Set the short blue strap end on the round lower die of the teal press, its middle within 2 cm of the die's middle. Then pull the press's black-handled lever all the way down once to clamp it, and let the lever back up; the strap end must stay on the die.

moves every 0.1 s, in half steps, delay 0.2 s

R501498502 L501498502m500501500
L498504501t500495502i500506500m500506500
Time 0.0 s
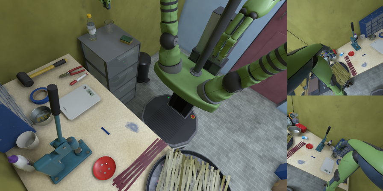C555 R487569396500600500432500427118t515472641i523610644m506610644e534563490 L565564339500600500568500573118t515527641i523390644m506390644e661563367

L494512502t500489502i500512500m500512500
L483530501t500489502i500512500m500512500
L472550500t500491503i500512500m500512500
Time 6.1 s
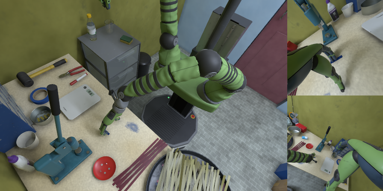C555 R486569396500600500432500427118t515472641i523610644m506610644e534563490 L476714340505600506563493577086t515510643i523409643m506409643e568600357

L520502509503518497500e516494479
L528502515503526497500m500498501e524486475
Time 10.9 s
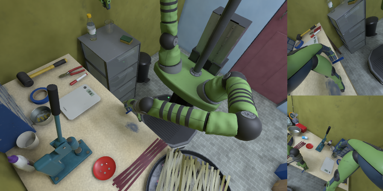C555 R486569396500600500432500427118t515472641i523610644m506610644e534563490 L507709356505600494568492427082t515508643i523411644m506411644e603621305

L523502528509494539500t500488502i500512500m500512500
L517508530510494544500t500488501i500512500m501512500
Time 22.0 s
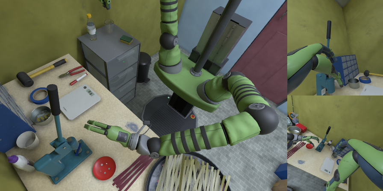C555 R487569396500600500432500427118t515472641i523610644m506610644e534563490 L467654312421546542558578524065t515499645i523419644m506418644e609611308

L490416482546492506500
L492416484546492506500
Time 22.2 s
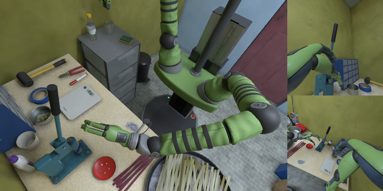C555 R487569396500600500432500427118t515472641i523610644m506610644e534563491 L466647311420539546557574535065t515499645i523419644m506418644e610610308

L490416485546492506500
L491418486548492504500
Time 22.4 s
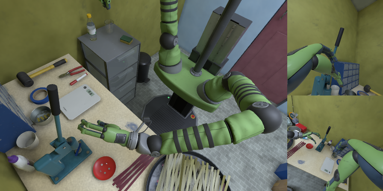C555 R487569396500600500432500427118t515472641i523610644m506610644e534563491 L465640309419532549555570546065t515499645i523419644m506418644e611609309

L490418485548492504500
L490418485547492503500
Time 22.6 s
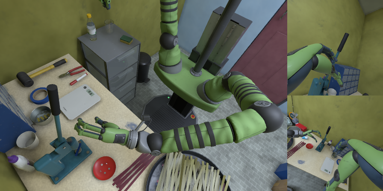C555 R487569396500600500432500427118t515472641i523610644m506610644e534563491 L464633308417524551553563556065t515499645i523419644m506418644e611608309

L491416486547492503500
L491416486547492503500
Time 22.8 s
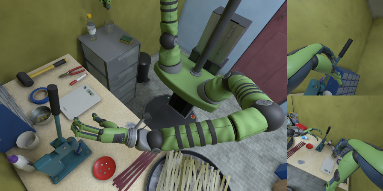C555 R487569396500600500432500427118t515472641i523610644m506610644e534563491 L463626307416517552551555566065t515499645i523419644m506418644e612607310

L491416489548492504500
L485422492545492504500
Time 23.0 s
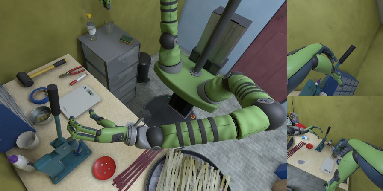C555 R487569396500600500432500427118t515472641i523610644m506610644e534563491 L462618306415509552550546573065t515499645i523419644m506418644e612605310

L477428498539492504500
L465442508531494503500
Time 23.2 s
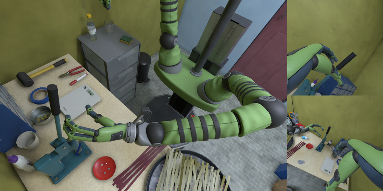C555 R487569396500600500432500427118t515472641i523610644m506610644e534563491 L461612305414502551548537580065t515499645i523419644m506418644e612604312

L447458524520496502500
L430474535
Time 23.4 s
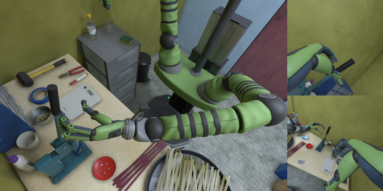C555 R487569396500600500432500427118t515472641i523610644m506610644e534563491 L458606304413496549546529584065t515499645i523419644m506418644e610602313

L419484544
L422490544
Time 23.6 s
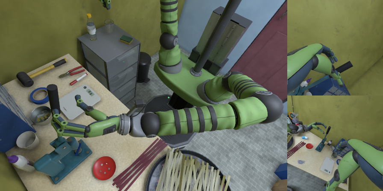C555 R487569396500600500432500427118t515472641i523610644m506610644e534563490 L453603307413494548545525585065t515499645i523419644m506418644e605603315

L435492538
L455494527
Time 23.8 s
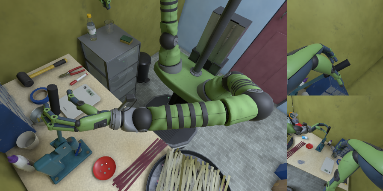C555 R486569396500600500432500427118t515472641i523610644m506610644e534563490 L446603310413494548545525586065t515499645i523419644m506418644e599604318

hold
L492498506
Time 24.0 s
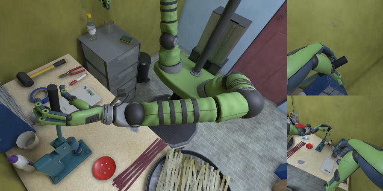C555 R486569396500600500432500427118t515472641i523610644m506610644e534563491 L441602313413494548545525586065t515499645i523419644m506418644e595605320

hold
hold
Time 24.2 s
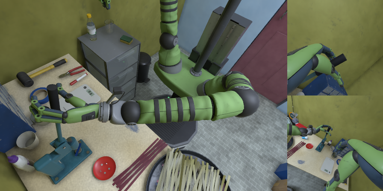C555 R486569396500600500432500427118t515472641i523610644m506610644e534563491 L440602314412494548545525586065t515499645i523419644m506418644e593605320

hold
hold
hold
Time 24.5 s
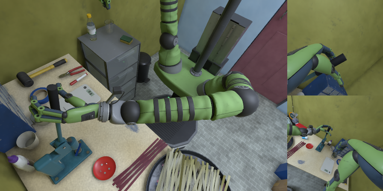C555 R486569396500600500432500427118t515472641i523610644m506610644e535563491 L440602314412494548545525586065t515499645i523419644m506418644e593605321

L504496502
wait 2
Lt500494501i500506500m500506500
Lt500489502i500511500m500512500
Lt500488501i500512500m500513500
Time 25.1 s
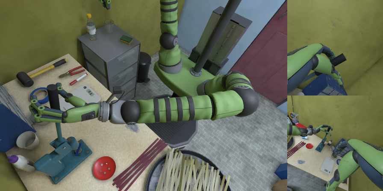C555 R486569396500600500432500427118t515472641i523610644m506610644e534563491 L440602314412494548545525586064t515499645i523420644m506419644e593605321

Lt500489501i500512500m500513500
Lt500489500i500512500m500512500
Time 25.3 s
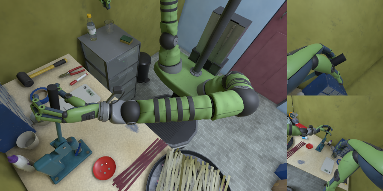C555 R486569396500600500432500427118t515472641i523610644m506610644e534563491 L440602314412494548545525586046t515490646i523429644m506429644e593605321

Lt500495500i500505500m500506500
Lt500496500i500505500m500504500
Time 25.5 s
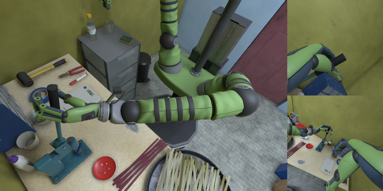C555 R486569396500600500432500427118t515472641i523610644m506610644e534563491 L440602314412494548545525586033t515484647i523436644m506436644e593605321

Li500502499m500501499
Lt500492500i499506498m500503498
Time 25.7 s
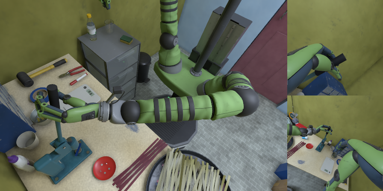C555 R486569396500600500432500427118t515472641i523610644m506610644e534563491 L440602314412494548545525586028t515482647i523438644m506439644e593605321

Lt500484501i499509497m500505498
Lt501482500i499509497m500505498
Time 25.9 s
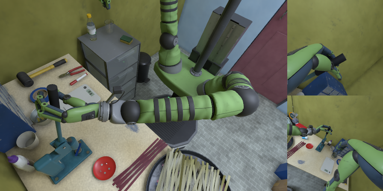C555 R486569396500600500432500427118t515472641i523610644m506610644e534563491 L440602314412494548545525586025t515481647i523441643m506440643e593605321

Lt501487500i499505498m500503499
Lt500506499i501493503m500497502
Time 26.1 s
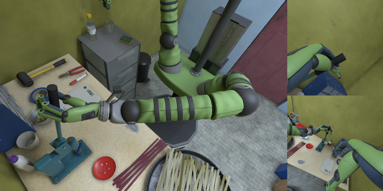C555 R486569396500600500432500427118t515472641i523610644m506610644e534563491 L440602315412494548545525586012t515473648i522448641m506444642e593605321

Lt500509499
Lt500508499
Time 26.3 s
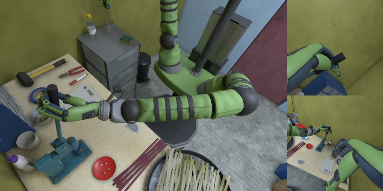C555 R486569396500600500432500427118t515472641i523610644m506610644e534563490 L440602315412494548545525586011t515472647i522448641m506444642e593605321

Lt500503499
Lm500499500
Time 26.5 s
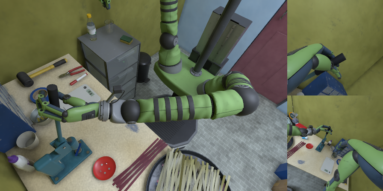C555 R486569396500600500432500427118t515472641i523610644m506610644e534563490 L440602314412494548545525586024t515480647i523441644m506441644e593605321

hold
L507498502498500501500t500500499
L513502510495502504500
L526510522489506509500t499499499
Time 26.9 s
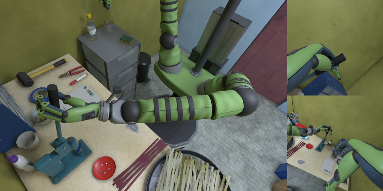C555 R486569396500600500432500427118t515472641i523610644m506610644e534563490 L440602314412494548545525586024t515480647i523441644m506440644e593605321

L542520541479510515500
L553530555473512520500t499501500
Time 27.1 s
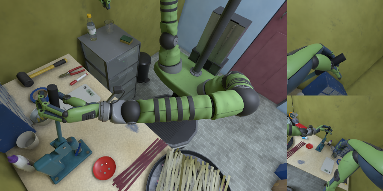C555 R486569396500600500432500427118t515472641i523610644m506610644e534563491 L441602314412493548545527585022t515478647i523441644m506440644e594605320

L561538564467512523500t500502500
L562546565464514525500i500501499
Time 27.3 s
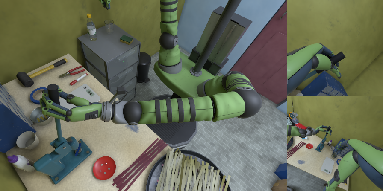C555 R486569396500600500432500427118t515472641i523610644m506610644e534563491 L444604318414493551546534582021t515476646i523440644m506440644e597605318

L561552564464514525500
L558558561462514526500
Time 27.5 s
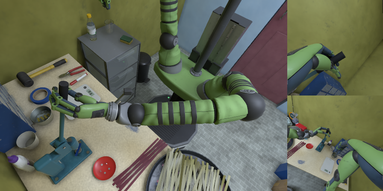C555 R486569396500600500432500427118t515472641i523610644m506610644e535563491 L449607323416492554545544577022t515477647i523440644m506440644e599606316

L556562558462514524500
L552566556461514522500i500502500
